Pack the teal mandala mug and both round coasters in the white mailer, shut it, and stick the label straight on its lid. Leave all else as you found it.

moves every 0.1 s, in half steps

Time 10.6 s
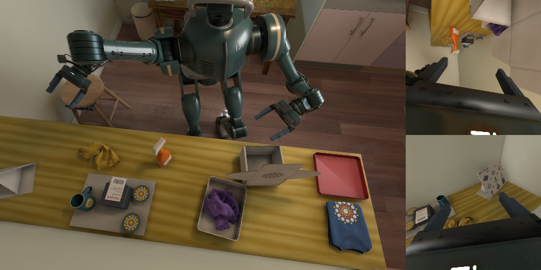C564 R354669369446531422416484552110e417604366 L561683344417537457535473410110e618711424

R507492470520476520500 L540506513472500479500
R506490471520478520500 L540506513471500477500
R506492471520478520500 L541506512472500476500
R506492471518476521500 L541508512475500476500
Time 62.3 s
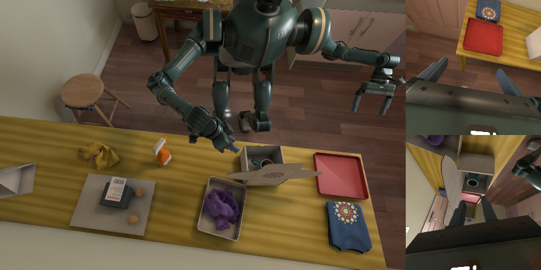C564 R529674321561579494475526593034e456661381 L683697371491571430401500512110e672699471

R494502489504504499500 L464490465502520499474
R492504486504504499500 L452486449504528499500
R491504484506504501500 L441484441504534499469
R491502482507506500500 L439484438503536500500
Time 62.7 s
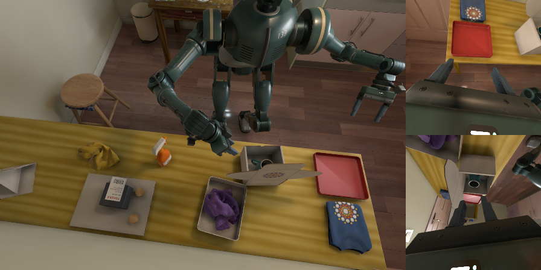C564 R527674318560580495478522595034e458660380 L673694361478573435405500532081e680693461

R491502482507506500500 L439482438502536499471
R491502482506506501500 L437482439502538499500
R491502482506506501500 L440484443502536499477
R493502488504504499500 L459488458502524499500
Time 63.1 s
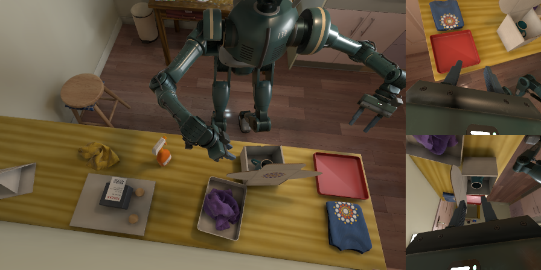C564 R525675314560580497483517597034e460659378 L660690348462574445418500557045e690678447

R497502492502502499500 L477492475500514500500
R498502494502502499500 L481494482500512500500e513458480
R498502494503502500500 L480494483500512500500e514442482
R496500495 L484494482500510500500e511448484
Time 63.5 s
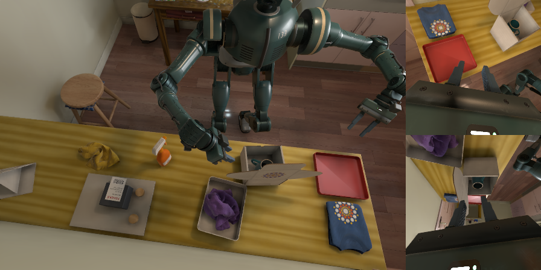C564 R525675313561579497484516598034e461659377 L655689343457575449423500564040e694666442

R496500495501502502500 L491496484500508500500e493528473
R497502492503502500500 L482494479500512500494e471590441
R497502490504504499500 L464492465502520499500e464580415
R494502489504504499500 L456486458500524497500e462548406
